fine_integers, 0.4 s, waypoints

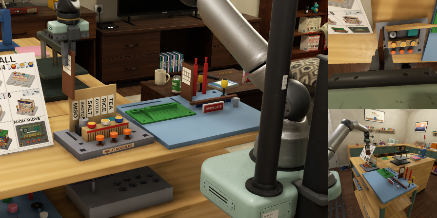R 553 395 269, 7 1 -100, 6 -100 0, 7. Base. Camera -898 950 701, 80 -49 -35, -51 -86 4
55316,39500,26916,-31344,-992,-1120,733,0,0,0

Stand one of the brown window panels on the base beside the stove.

55237,39215,18037,-31309,-977,-1111,0,1,5,1
